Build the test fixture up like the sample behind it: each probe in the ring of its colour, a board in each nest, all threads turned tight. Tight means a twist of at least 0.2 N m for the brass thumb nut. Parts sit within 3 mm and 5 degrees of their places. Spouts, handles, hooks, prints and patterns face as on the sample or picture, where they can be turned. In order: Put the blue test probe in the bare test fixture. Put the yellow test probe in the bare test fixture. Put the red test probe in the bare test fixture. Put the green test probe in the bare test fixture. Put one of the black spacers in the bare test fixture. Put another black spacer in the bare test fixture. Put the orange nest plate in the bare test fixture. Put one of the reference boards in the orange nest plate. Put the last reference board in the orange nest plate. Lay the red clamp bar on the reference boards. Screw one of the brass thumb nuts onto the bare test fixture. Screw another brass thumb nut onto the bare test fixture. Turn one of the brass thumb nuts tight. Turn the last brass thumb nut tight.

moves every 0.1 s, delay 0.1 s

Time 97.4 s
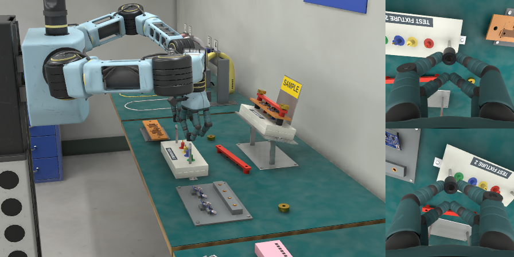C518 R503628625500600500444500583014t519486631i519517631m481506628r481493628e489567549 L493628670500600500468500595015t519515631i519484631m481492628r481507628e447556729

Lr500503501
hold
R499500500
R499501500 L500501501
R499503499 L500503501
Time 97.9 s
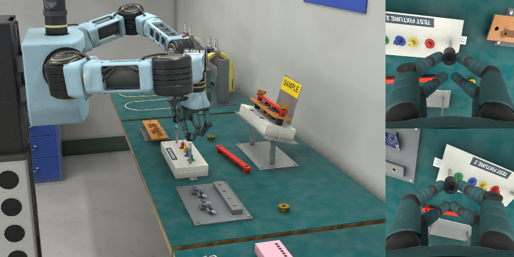C518 R503628625500600500444500583014t519486631i519517631m481506628r481493628e489567549 L493628669500600500468500595016t519515631i519483631m481489629r481510629e447556729

R499504499 L500505501
R499505499 L499505501
R499506500 L499506501
R499508500 L499507500
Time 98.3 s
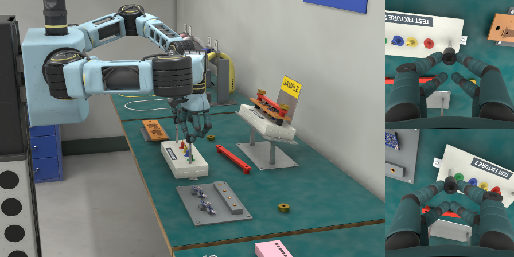C518 R503630624500600500444500583014t519486631i519517631m481506628r481493628e489568549 L493630670500600500468500595016t519515631i519483631m481489629r481510629e447557729

R499510500 L499510500
R499512500 L499512500
R499517500 L499518500
R499523500 L499522500
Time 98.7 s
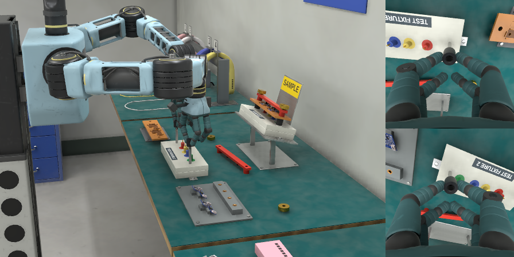C518 R503634625500600500444500583014t519486631i519517631m481506628r481493628e489569550 L493634670500600500468500595016t519515631i519483631m481489629r481510629e448559729

R499527499 L499527500
R499529499 L499528500
R499525500 L499525500e505509496
R499520500 L499520500
